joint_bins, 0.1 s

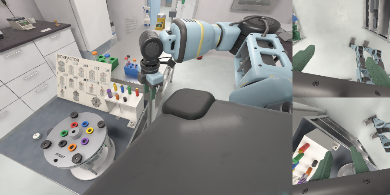R joints 143 75 -122 126 97 -86 157, 370 -358 259, 0 0 -100, -95 32 0, 39. L joints 130 87 -79 126 -70 114 -136, 308 410 386, 0 0 -100, 0 -100 0, 110. Torso joints 461. Base. Head -49 45. Camera 132 -62 619, 46 -53 -71, -76 -65 0

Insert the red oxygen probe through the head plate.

128 128 128 128 128 128 128 91 128 128 128 128 128 128 128 255 128 128 125 129 128 128
